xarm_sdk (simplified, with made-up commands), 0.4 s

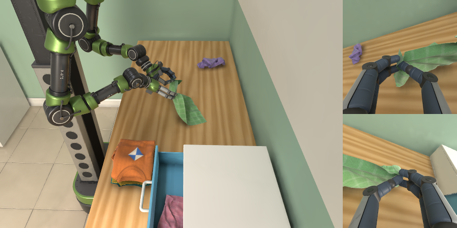R 437 -53 948, 86 -5 -50, 16 -91 38, 0, tips 0 -2 141, 12 6 145, -12 2 143. L 429 90 945, 85 13 -51, -9 -92 -38, 0, tips 0 5 142, 12 -8 145, -12 -6 144. Base. Camera 472 -1086 1765, -3 74 -67, 100 3 -1
right.set_servo_cartesian([437.4, -53.3, 947.7, 142.7, -51.0, 40.9])
right.set_gripper_position(0)
right.move_thumb(0.0, -2.4, 140.7)
right.move_index(11.5, 6.5, 145.5)
right.move_middle(-11.5, 2.3, 143.1)
left.set_servo_cartesian([428.7, 89.8, 945.3, -143.2, -50.9, -35.5])
left.set_gripper_position(0)
left.move_thumb(0.0, 4.7, 141.5)
left.move_index(11.5, -8.2, 145.2)
left.move_middle(-11.5, -6.4, 144.4)
base.move(0.0, 0.0, 0.0)

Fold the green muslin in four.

right.set_servo_cartesian([405.7, -53.9, 918.4, 144.3, -50.5, 39.6])
right.move_thumb(0.0, 9.3, 134.2)
right.move_index(11.5, -7.5, 138.9)
right.move_middle(-11.5, -5.8, 138.9)
left.set_servo_cartesian([404.9, 89.8, 916.1, -144.4, -50.2, -37.7])
left.move_thumb(0.0, -8.3, 134.2)
left.move_index(11.5, 6.8, 137.9)
left.move_middle(-11.5, 5.3, 138.4)
base.move(-0.2, 0.0, 0.0)
